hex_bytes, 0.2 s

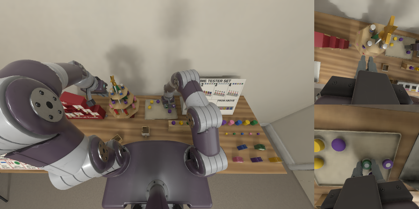R 82 758 477, 0 100 0, 97 0 26, 29. L -289 455 364, 0 94 33, 100 0 1, 10. Base. Head 0 57. Camera 787, 0 84 54, 100 0 0

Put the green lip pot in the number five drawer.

80A8017FD800800800FFF800800800800800800E47800800800800800
